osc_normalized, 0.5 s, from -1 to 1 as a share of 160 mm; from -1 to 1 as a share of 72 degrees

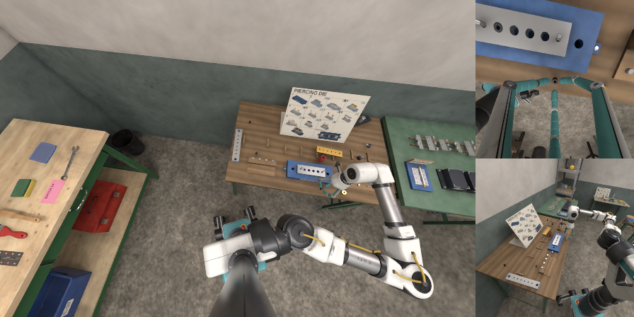R 184 -542 38, 0 0 -100, -70 -72 0, 24, tips 0 -18 200, 16 9 200, -16 9 200. Base. Camera 131 -25 939, 36 -9 -93, -26 -97 -1

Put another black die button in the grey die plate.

[-0.001, 0.002, -0.108, 0.000, 0.000, 0.000, 0.73, 0.000, 0.000, 0.000, 0.000, 0.000, 0.000, 0.000, 0.000, 0.000, 0.000, 0.000, 0.000]
